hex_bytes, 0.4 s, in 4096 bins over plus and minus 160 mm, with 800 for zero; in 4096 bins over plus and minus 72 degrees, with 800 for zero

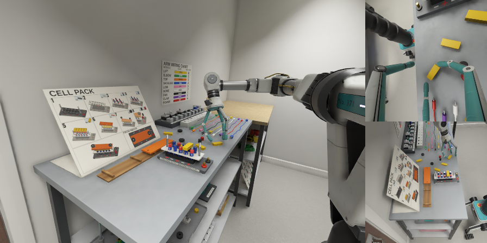R 196 283 747, 17 91 -37, -38 41 83, 72, tips 0 -43 199, 36 21 199, -37 21 199. Base. Camera 325, 1 27 96, 100 -5 0

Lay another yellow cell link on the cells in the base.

8038528B9800800800966800800800800800800800800800800800800
